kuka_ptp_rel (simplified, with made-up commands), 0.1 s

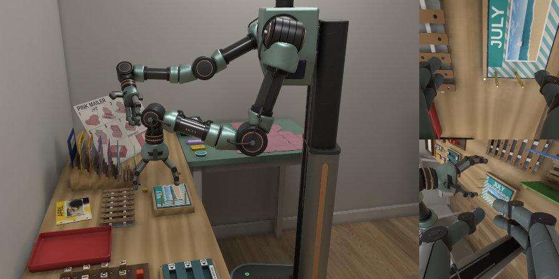R joints 55 -11 37 43 -104 70, 585 40 251, -32 69 -65, 45 -49 -75, 10, tips 0 -14 146, 12 13 146, -12 13 146. L joints 11 4 97 5 -107 14, 475 257 99, 2 -1 -100, -97 -24 -1, 118, tips 0 68 146, 12 -67 147, -12 -67 147. Torso joints 824. Base. Camera 214 1430 668, 7 -94 -33, -100 -7 -1

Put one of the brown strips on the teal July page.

R: PTP_REL {A1 -0.14, A2 0.00, A3 0.29, A4 0.01, A5 -0.11, A6 0.08}
R: GRIP(9.5)
L: PTP_REL {A1 3.38, A2 2.67, A3 -5.62, A4 3.11, A5 2.34, A6 -1.69}
L: GRIP(118.3)
